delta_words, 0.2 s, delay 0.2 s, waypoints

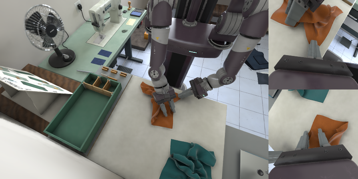R 152 631 270, 31 78 -54, -93 12 -36, 35. L 232 638 365, -72 69 -5, -6 0 100, 0. Base. Camera 657, -3 84 54, 100 4 0

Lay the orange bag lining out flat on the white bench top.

R left 1 down 4 near 1 tipaway 1 tipright 2 close 5 L right 1 down 3 away 1 tipright 1 B500500500
